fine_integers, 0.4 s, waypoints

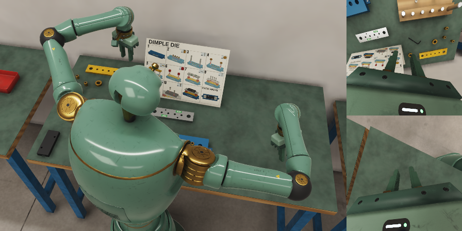R 373 -492 194, -20 -28 -94, -82 57 0, 27. L 456 298 322, -3 1 -100, 13 99 0, 34. Base. Camera -445 -415 1352, 54 28 -79, 47 -88 0
37343,-49245,19396,13127,-24965,2289,2653,45586,29824,32227,-2043,-31027,-86,3404,0,0,0

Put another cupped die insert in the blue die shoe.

37360,-49226,19429,13131,-24963,2307,2653,45270,40241,24739,-8597,-29007,-593,3404,28,-10,-6
